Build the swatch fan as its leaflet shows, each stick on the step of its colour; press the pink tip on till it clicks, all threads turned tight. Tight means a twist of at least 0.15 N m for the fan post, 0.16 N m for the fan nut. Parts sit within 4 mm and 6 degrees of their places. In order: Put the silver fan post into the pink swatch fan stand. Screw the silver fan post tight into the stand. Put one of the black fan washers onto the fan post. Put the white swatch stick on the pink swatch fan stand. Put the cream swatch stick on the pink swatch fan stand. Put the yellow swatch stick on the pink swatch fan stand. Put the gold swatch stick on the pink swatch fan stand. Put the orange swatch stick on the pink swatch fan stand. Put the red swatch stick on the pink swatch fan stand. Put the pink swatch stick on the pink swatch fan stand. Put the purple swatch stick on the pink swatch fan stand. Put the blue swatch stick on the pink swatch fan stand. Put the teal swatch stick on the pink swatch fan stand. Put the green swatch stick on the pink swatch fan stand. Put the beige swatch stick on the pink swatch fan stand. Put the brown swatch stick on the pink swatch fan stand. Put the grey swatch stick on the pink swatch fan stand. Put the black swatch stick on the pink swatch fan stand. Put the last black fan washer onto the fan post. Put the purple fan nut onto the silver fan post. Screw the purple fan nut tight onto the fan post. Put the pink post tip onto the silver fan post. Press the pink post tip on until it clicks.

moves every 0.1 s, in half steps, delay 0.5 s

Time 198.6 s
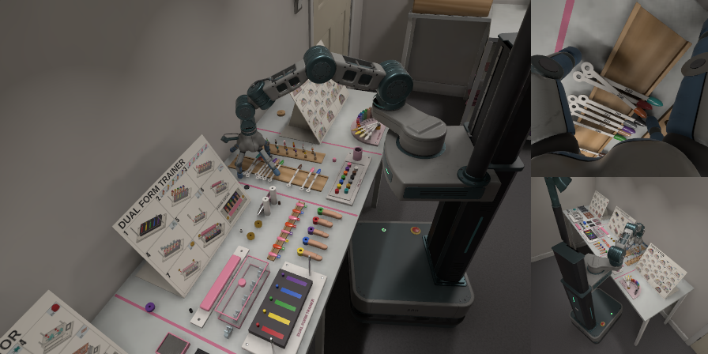C543 R469734516500600499567500574141t500420658i624500638m500580657r376500638e533637520

R500498500r502500501
R500494500i499500501r501500501
R500490500r502500501
R500486500t500501500i499500501r502500502
R500486500
R500488500
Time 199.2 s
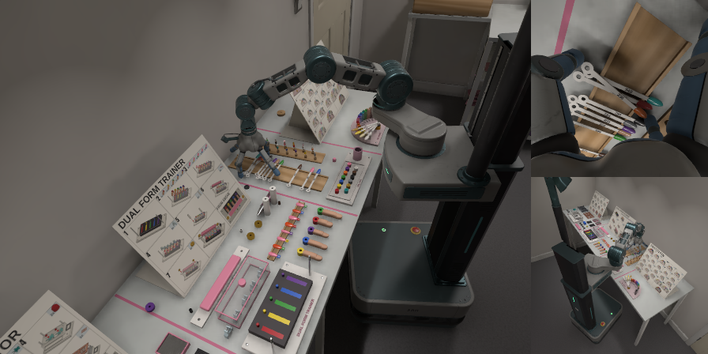C543 R469734516500600499567500574133t500424658i623500639m500576658r377500639e533637520

R500492500m500498500
hold
Rr499500499
hold
hold
